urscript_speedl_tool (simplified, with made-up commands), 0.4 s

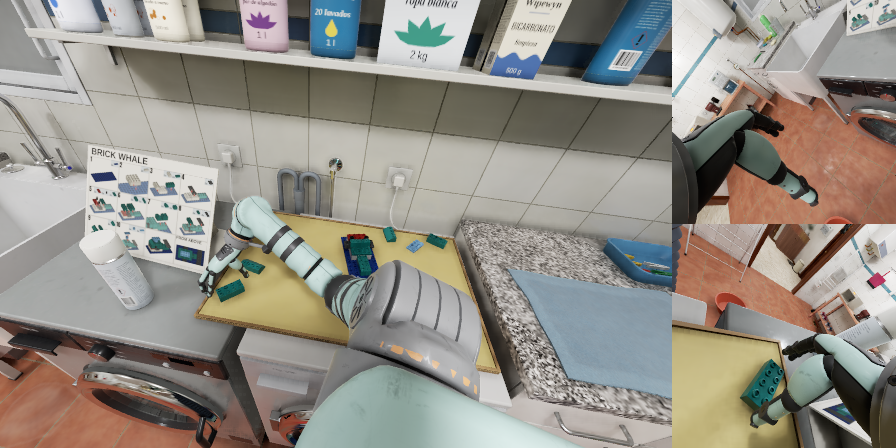R -240 531 409, 1 100 0, -79 1 -61, 81, tips 13 -9 103, 20 86 105, 5 88 105. L -522 337 -17, 0 100 0, 91 0 -41, 81, tips 13 10 103, 18 -89 104, 3 -90 105. Base. Head -66 36. Camera 1431, 5 61 79, 100 -7 0

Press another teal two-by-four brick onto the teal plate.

right: speedl(in_tool([0.003, -0.005, 0.022, -0.02, -0.01, 0.02]), a=5)
right: rq_move(12)
right: set_thumb([0.001, 0.017, 0.002])
right: set_index([0.000, -0.009, 0.000])
right: set_middle([0.000, -0.008, 0.000])
left: speedl(in_tool([0.000, 0.001, 0.000, 0.00, 0.00, 0.00]), a=5)
left: rq_move(0)
left: set_thumb([0.000, 0.000, 0.000])
left: set_index([0.000, 0.000, 0.000])
left: set_middle([0.000, 0.000, 0.000])
set_base([0.000, 0.000, 0.000])
set_head([0.00, 0.00])
